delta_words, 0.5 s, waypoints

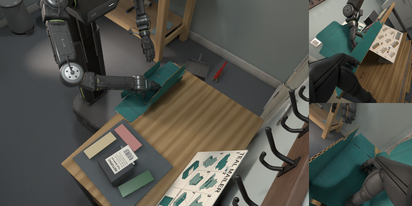R 47 1035 767, 1 100 1, 71 -2 70, 76, tips 13 -5 104, 18 83 105, 2 84 105, -10 83 102, -24 83 88. L 21 1016 1018, 11 96 -25, -26 27 93, 81, tips 13 11 103, 18 -89 104, 4 -90 105, -11 -90 102, -24 -88 86. Base. Camera 1868, 6 83 56, 100 -7 0

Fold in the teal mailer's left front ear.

R left 1 down 9 near 1 tipnear 1 tipleft 1 close 15t496504500i500500500m501495502r500500500l501500500 L right 68 down 28 near 26 tipnear 4 cw 3 tipright 2t501500500m500500500l499499499 B500500500
